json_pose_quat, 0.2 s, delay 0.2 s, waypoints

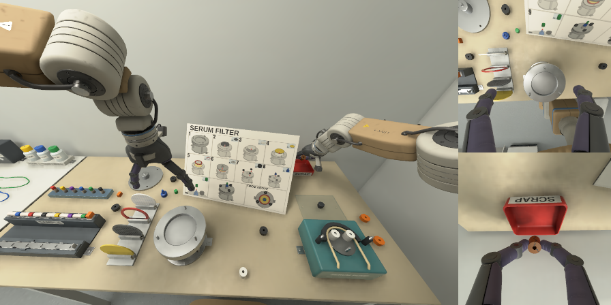R 671 -323 81, 57 -4 -82, 7 100 0, 15, tips 0 -16 145, 0 15 146. L 363 190 230, 0 0 -100, 0 -100 0, 126, tips 0 75 146, 0 -74 147. Base. Camera 111 3 553, 78 3 -63, 4 -100 0
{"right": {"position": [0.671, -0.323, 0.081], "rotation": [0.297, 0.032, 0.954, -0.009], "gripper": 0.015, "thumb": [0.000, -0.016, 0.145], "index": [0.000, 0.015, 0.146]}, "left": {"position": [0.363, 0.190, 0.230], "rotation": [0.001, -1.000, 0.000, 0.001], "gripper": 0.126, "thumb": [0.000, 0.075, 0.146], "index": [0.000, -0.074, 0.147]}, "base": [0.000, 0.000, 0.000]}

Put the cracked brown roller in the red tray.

{"right": {"position": [0.671, -0.323, 0.073], "rotation": [0.299, 0.031, 0.954, -0.009], "gripper": 0.001, "thumb": [0.000, -0.008, 0.142], "index": [0.000, 0.003, 0.141]}, "left": {"position": [0.362, 0.190, 0.230]}}
